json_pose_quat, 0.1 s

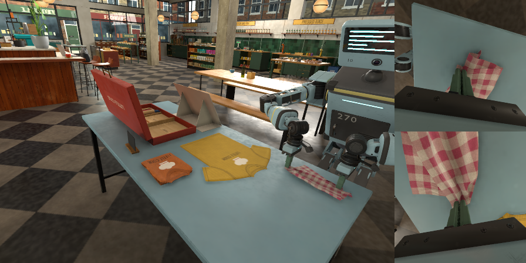R 512 -140 14, 1 0 -100, 100 0 1, 2. L 482 89 14, 1 1 -100, 100 1 1, 2. Base. Camera 1462 234 588, -59 -69 -41, -77 64 4
{"right": {"position": [0.512, -0.140, 0.014], "rotation": [0.006, 0.705, 0.709, 0.004], "gripper": 0.002}, "left": {"position": [0.482, 0.089, 0.014], "rotation": [0.001, 0.704, 0.710, 0.005], "gripper": 0.002}, "base": [0.000, 0.000, 0.000]}

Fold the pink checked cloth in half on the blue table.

{"right": {"position": [0.515, -0.141, 0.010], "rotation": [0.004, 0.706, 0.709, 0.001], "gripper": 0.005}, "left": {"position": [0.484, 0.089, 0.011], "rotation": [-0.002, 0.704, 0.710, 0.003], "gripper": 0.005}}
